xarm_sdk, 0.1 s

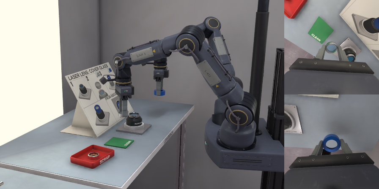R 409 -209 135, 0 0 -100, -9 -100 0, 56. L 541 122 119, 0 0 -100, 39 -92 0, 41. Base. Camera 288 1562 569, 11 -96 -25, -99 -12 1
right.set_servo_cartesian([408.9, -209.4, 134.7, -179.9, 0.0, -5.3])
right.set_gripper_position(436)
left.set_servo_cartesian([540.9, 122.0, 118.9, -179.9, 0.0, 22.9])
left.set_gripper_position(313)
base.move(0.0, 0.0, 0.0)

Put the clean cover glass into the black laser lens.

right.set_servo_cartesian([409.0, -209.6, 134.8, -179.9, 0.0, -5.3])
right.set_gripper_position(359)
left.set_servo_cartesian([525.9, 62.0, 122.8, -179.9, 0.1, 22.8])
left.set_gripper_position(276)
